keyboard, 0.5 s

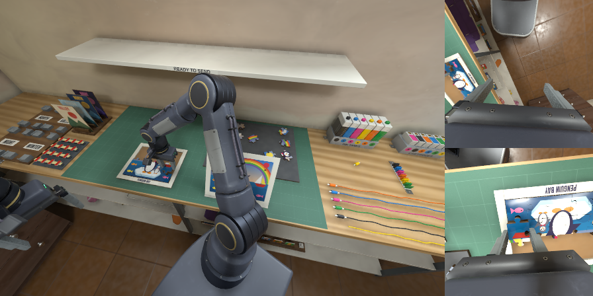R -252 634 443, 0 100 0, -98 0 20, 44. L -424 435 129, 0 100 0, -60 0 -80, 110. Base. Head -53 49. Camera 674, 0 75 66, 100 0 0

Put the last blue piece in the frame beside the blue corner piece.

R> d1 f14 w1 x10
